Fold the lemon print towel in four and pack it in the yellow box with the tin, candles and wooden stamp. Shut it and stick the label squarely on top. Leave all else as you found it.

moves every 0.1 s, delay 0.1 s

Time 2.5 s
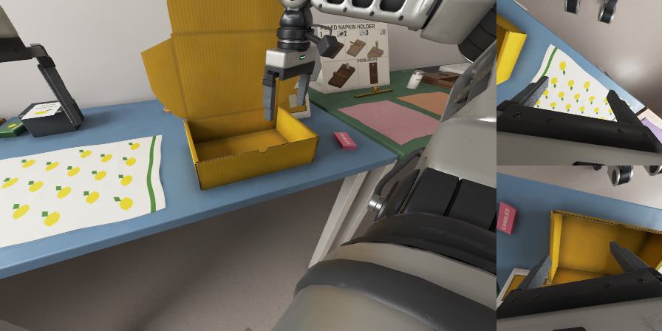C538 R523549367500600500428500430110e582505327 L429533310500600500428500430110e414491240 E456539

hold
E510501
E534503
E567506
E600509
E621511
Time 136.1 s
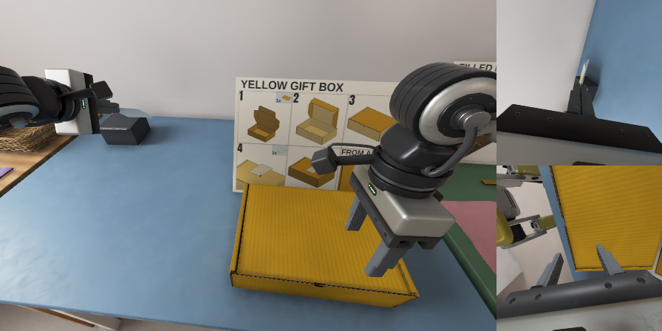C542 R543576289500599485505515599063e613519280 L423556365504551586497586449000e374526263 E503543

hold
hold
hold
B495500500
B484500500
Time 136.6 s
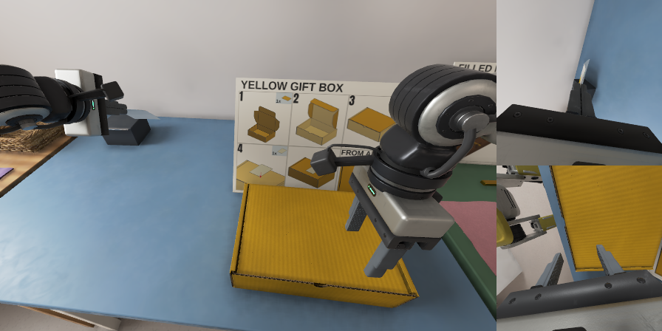C542 R543576289500599485505515599063e613520280 L427556364504552586497586448000e374525265 E503543

B468500500
B455500500
B448500500
B449500500
B457500500
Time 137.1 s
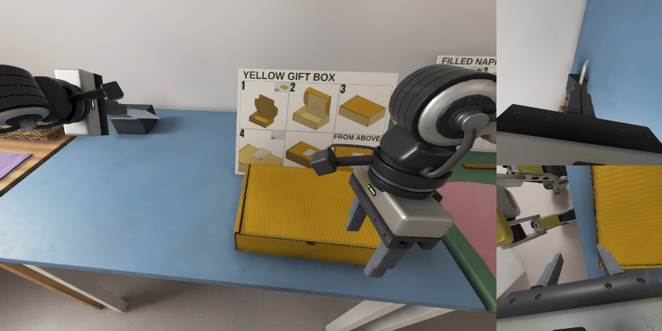C542 R543576289500599485505515599063e613520283 L427556364504552586497586449000e375525268 E503543

B470500500
B487500500
hold
hold
hold
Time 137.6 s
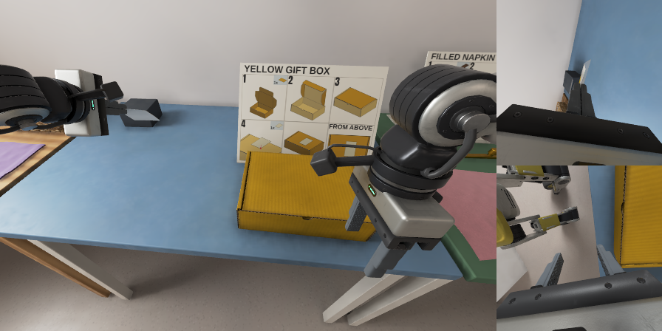C542 R543576289500599485505515599063e613520279 L427556364504552586497586448000e374525264 E503543

hold
hold
hold
R504500509500508500462 L516501496499500500500
R509499519499516501500 L533502492
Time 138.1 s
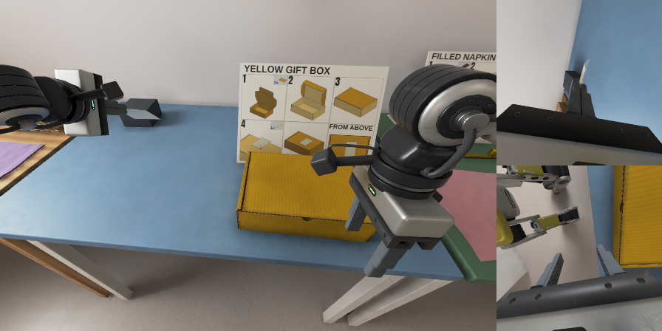C542 R543576289499599485507515599063e613520280 L427556364504552586498586448000e375525265 E503543

R514499528499523502500 L545503490498501500500
R516499532499527502500 L549503489497501500500
R517498536499530501500 L554503487497501500500e526482539
R517498538499531501500 L557504486497501501500e532480542
R518498539499532502500 L559504486497501501500e538482543
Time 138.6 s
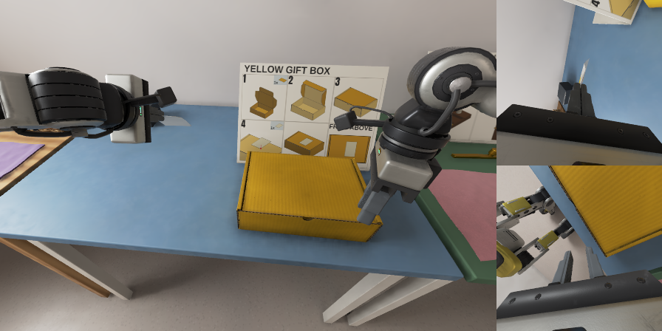C542 R551575306490598486551518584025e617522275 L453558357505555583497583445000e383519280 E503543

R519499539499532502500 L559504486497501500500e544486542
R519499540499532501500 L559503486497501500500e549489539
R518498540499532501500 L559504486497501500500e553491535
R518498540499532502500 L559504486497502500500e556491529
R518498539499531502500 L559503486497502500500
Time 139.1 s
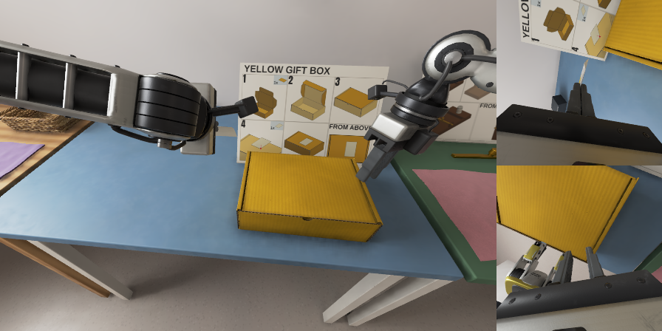C542 R561574327479598492589522540025e617522274 L485560349506560580495580440000e408511302 E503543

R517498536499529501500 L559503486497501500500
R515498532500525501500 L559504486497501500500
R513499527500521501500 L558504486498502500500
R511499521500517500500 L557503486498502500500
R506499512500510500500 L553503487497501500500
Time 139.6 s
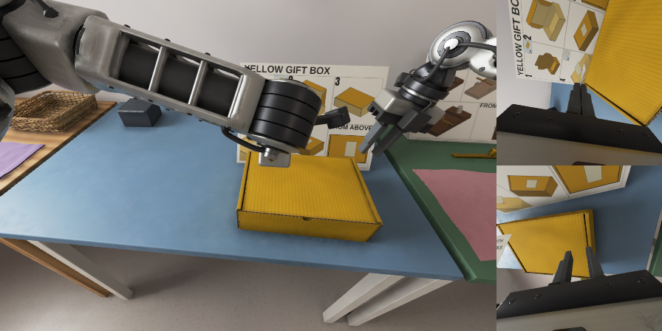C542 R569573344475597501597525494025e615523278 L516562342508564576493577436000e440510311 E503543

L547503488497501500500
L540502490
L533502492499501500500
L519501495
L506500498
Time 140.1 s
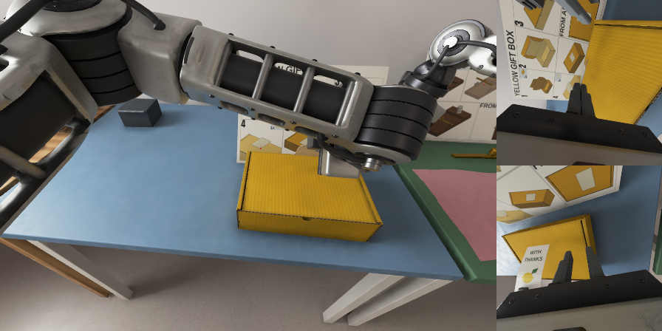C542 R570573346475597503596525488025e614523279 L539564336508567574492574433000e463513310 E503543

hold
hold
hold
hold
L500500501
hold
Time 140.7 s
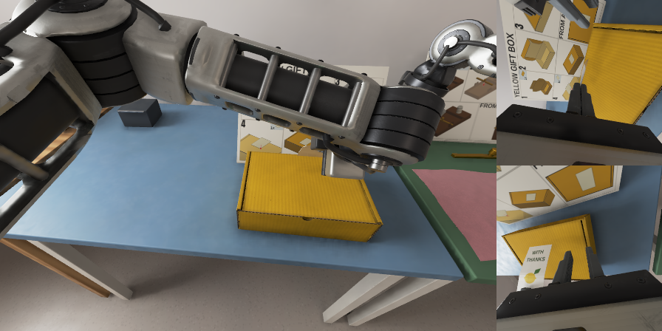C542 R570573346475597503596525489025e614523279 L539563336509567574492574433000e465513309 E503543

L500500501
hold
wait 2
L500509499
L499518499
L499518499
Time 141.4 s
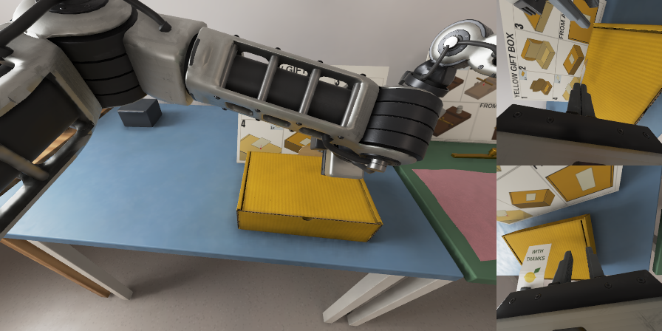C542 R570573346475597503596525489025e614523279 L539565336508567574492574433000e465514310 E503543

R498501500500500499500 L500513498
R486505499500500497500e494495507 L500511495
R472509499499500494500 L499512492
R458513498499500490500 L498513491
R450518497499500488500 L498514490
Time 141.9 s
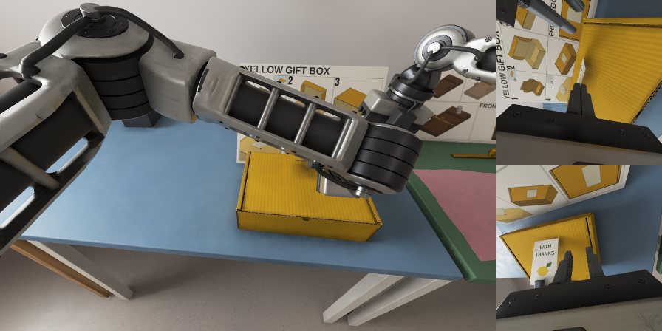C542 R564576346479598502597521488025e612521282 L539573334509567574492574434000e466518310 E503543

R451522495499500488500 L499515491
R458524493499500490500 L499515492
R471521494499500493500 L500515493
R484517496499500496500 L500515495
R493515499 L500515496
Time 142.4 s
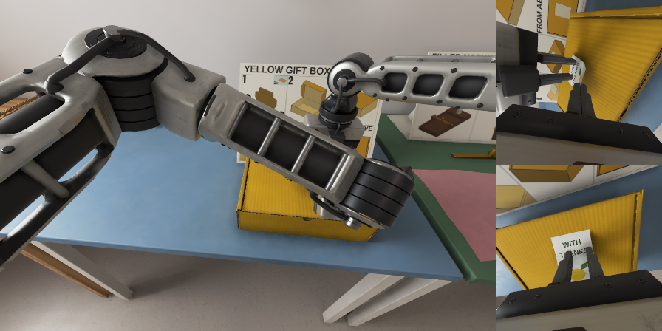C542 R542587343498600500599502488025e596521296 L538581330509567574492574433000e468522310 E503543

R498514499 L499514496
R500508500 L500509498
L500502499
hold
hold
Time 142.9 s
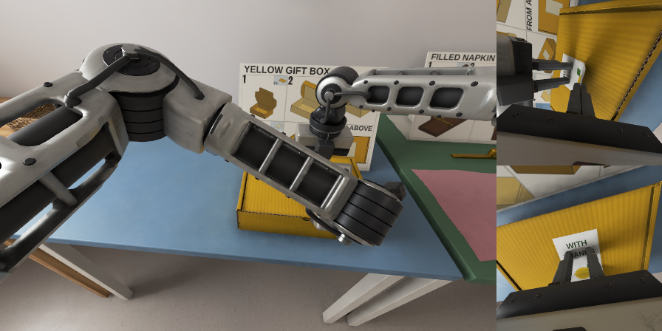C542 R540591343499600500599500488025e594523297 L538587328509567574492574434000e469525310 E503543

R500504500 L500499499500500500516
hold
hold
hold
L500498496
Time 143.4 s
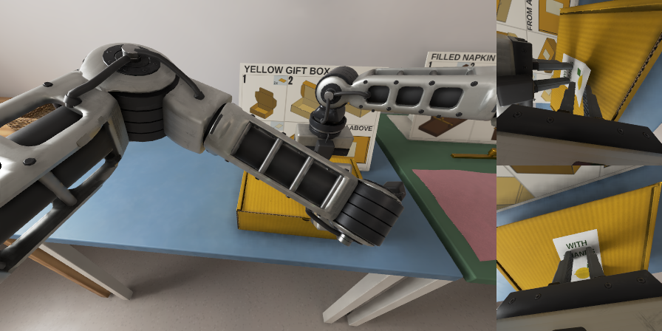C542 R540591343500600500599500488025e594523297 L538586329508567574492575434016e469525310 E503543

L499496492
L497495487
L495496484499500500500
L487496488497500500500
L474494496494500501500
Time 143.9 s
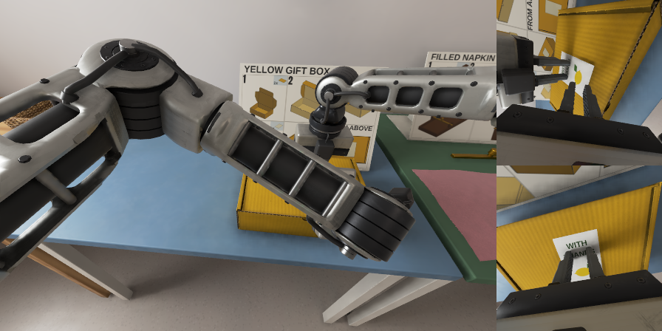C542 R540591343500600500599500488025e594523297 L537585323509567574492574433016e470524310 E503543

L461491504491500501500
L451488509488500501500
L445487512487500502500
L442486512486499502500e430488496
R500498496e501494498 L441486511486499502500e430490489
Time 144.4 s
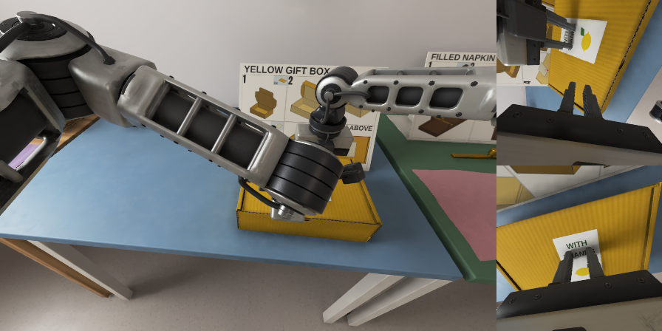C542 R540591343500600500599500488025e594523297 L515579325508579561491562422016e444519314 E503543

R499487490 L441486512486500502500e432493482
R498482481 L442485511486500502500e437495477
R497488470 L445485509487500501500
R497500472 L453488509489500501500
R499510486 L464492507491500502500
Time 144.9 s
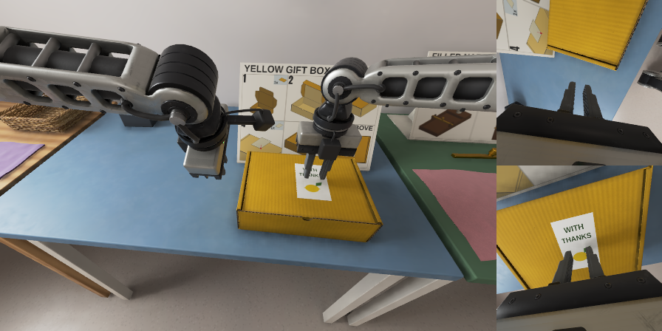C542 R539586335500600500599500488025e598518294 L484571330505592539489540409016e409515304 E503543

R500515497 L477494505494500502500
R500514500 L490497502
R500509500
R501505500 L500501500500499500500
hold
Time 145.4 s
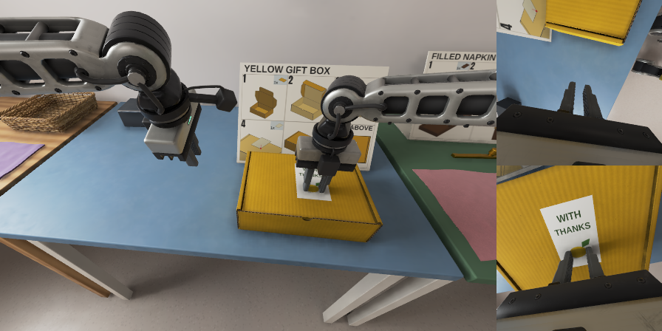C542 R538591331499600500599501488025e599521294 L473568332504595531488531406016e401516298 E503543

hold
hold
hold
R501487500500500499514 L500500501500500500524
R505472498
R521464492
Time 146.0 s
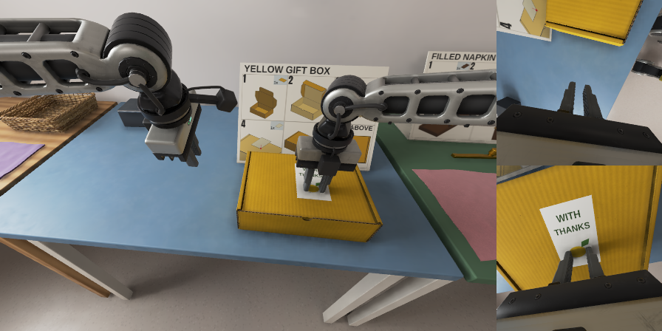C542 R538589331500600500599500488027e598520294 L473568333503595531489531405016e401516298 E503543

R538465485
R549467482
R552470481
R552473480499500501500
R549475481e526502459
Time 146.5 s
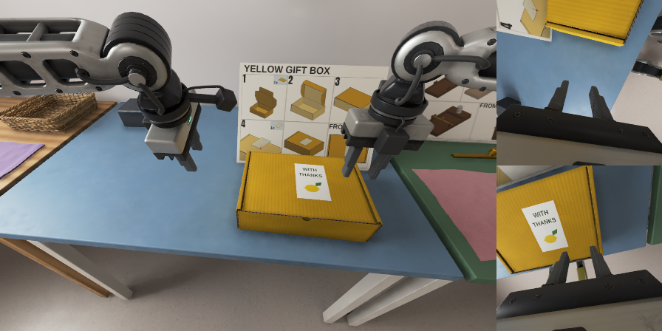C542 R558571324500600501599500488039e614515277 L473568333504595531489531405040e401516298 E503543

R540480485e518501467
R529486489
R515493494 L500500500
R505497498
hold
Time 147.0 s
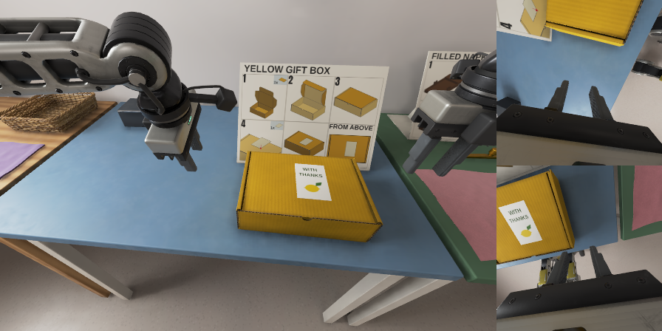C542 R577562317499600500599501488039e623517262 L473568333504595531489531405040e401516299 E503543

hold
hold
hold
hold
hold
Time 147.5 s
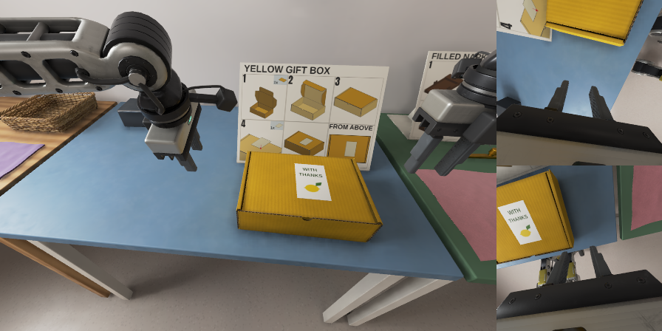C542 R577562317500600500599500488039e623517262 L473568333503595531489531405040e401516299 E503543

hold
hold
hold
hold
hold
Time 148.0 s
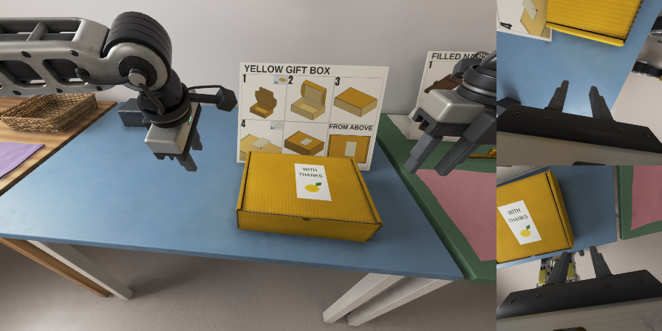C542 R577562317500600500599500488039e623517262 L473568333503595531489531405040e401516299 E503543

done
